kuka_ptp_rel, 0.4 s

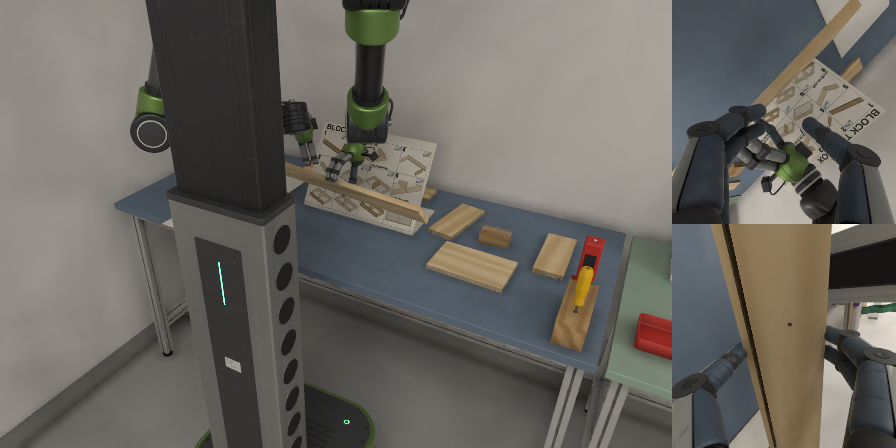R joints -28 21 62 5 -92 -145, 401 29 194, -77 8 -64, -63 10 77, 78, tips 0 -47 145, 12 48 146, -12 48 146. L joints -51 -26 122 -66 -81 -88, 375 108 289, 48 7 -87, 72 53 44, 40, tips 0 29 145, 12 -28 146, -12 -28 146. Torso joints 823. Base. Camera -880 -673 905, 76 42 -50, 48 -88 -1

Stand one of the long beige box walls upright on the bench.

R: GRIP(62.9)
L: PTP_REL {A1 -15.33, A2 -0.14, A3 -4.05, A4 -5.98, A5 9.04, A6 -5.52}
L: GRIP(39.9)
